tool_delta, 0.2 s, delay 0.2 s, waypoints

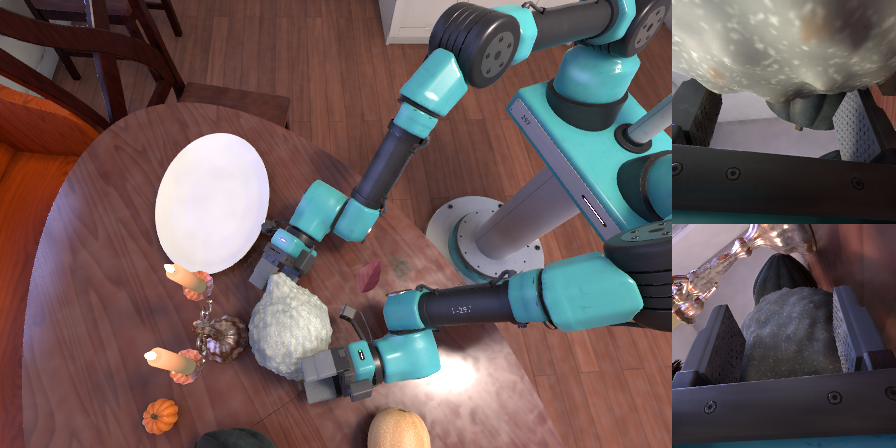R -92 685 169, -52 25 -82, 42 91 1, 66. L -7 657 -2, -97 -5 -25, 4 93 -36, 84. Camera 744, 5 91 40, 100 -5 0

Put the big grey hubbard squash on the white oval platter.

R493502511501499499500 L505499501497497497499
